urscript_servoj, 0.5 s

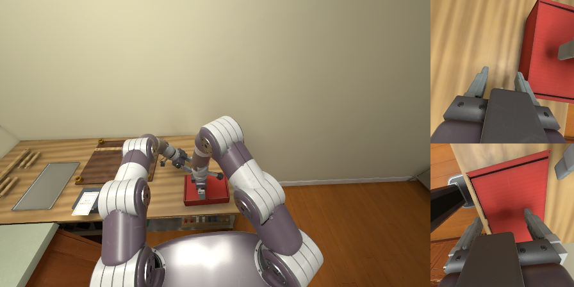R joints -32 53 -5 111 1 21 -56, 400 24 107, 0 0 -100, 100 -4 0, 94. L joints 3 62 22 57 46 51 -127, 559 90 77, 0 -56 -83, -100 0 0, 60. Torso joints 876. Base. Camera 24 -5 850, 67 -6 -74, -9 -100 0
servoj([-0.5586, 0.9315, -0.0804, 1.9292, 0.0132, 0.3596, -0.9809]) # right
rq_move(0) # right
servoj([0.0491, 1.0839, 0.3855, 1.0011, 0.8061, 0.8870, -2.2106]) # left
rq_move(93) # left
set_torso([0.876])
set_base([0.000, 0.000, 0.0000])

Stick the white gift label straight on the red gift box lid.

servoj([-0.2447, 0.8280, -0.0672, 1.9786, -0.0117, 0.3192, -0.7605]) # right
rq_move(70) # right
servoj([0.2096, 0.7853, 0.3922, 1.2349, 0.5388, 0.8800, -2.0613]) # left
rq_move(99) # left
set_torso([0.877])
